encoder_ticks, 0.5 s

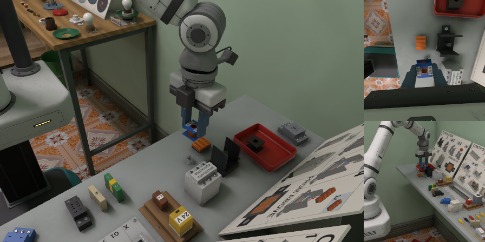R joints -36 35 87 0 58 -61, 538 354 102, 0 0 -100, 99 13 0, 34. Torso joints 463. Camera 880 29 502, -59 50 -63, 62 79 4
1634,2446,3037,2051,2708,1351,34,463

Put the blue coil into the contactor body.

1633,2578,2807,2051,2802,1403,25,463
